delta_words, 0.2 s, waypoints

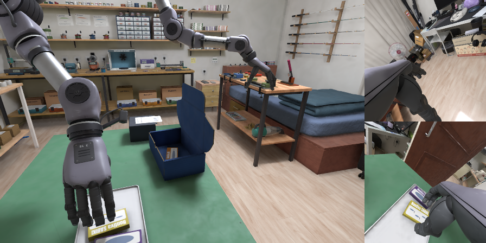R -156 305 318, 1 100 1, 38 1 -93, 52, tips 15 13 125, 24 80 125, 5 81 125, -14 81 122, -35 81 109. L 373 196 960, 0 100 0, -98 0 22, 96, tips 15 12 123, 26 -105 124, 5 -106 125, -16 -106 122, -40 -102 103. Base. Camera 358, 0 36 93, 100 0 0

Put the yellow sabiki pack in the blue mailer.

R down 11 near 1 tipaway 0 open 1t500500500i500501500r500499500l500499500 B500500500
